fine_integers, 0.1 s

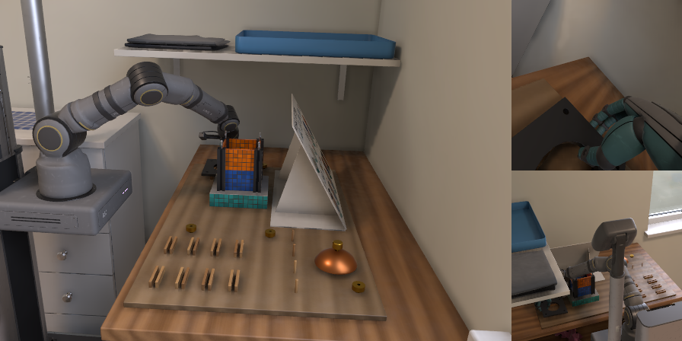R 441 368 838, 0 9 -100, -3 100 9, 24, tips 13 21 105, 20 58 105, 5 58 105. Base. Camera 630 -1106 1344, -6 94 -34, 100 7 3
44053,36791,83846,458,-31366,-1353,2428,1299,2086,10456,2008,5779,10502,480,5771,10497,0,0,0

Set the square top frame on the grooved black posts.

44151,36676,88467,455,-31374,-1376,940,1536,4623,9543,1850,4448,10110,447,4542,10018,2,4,0
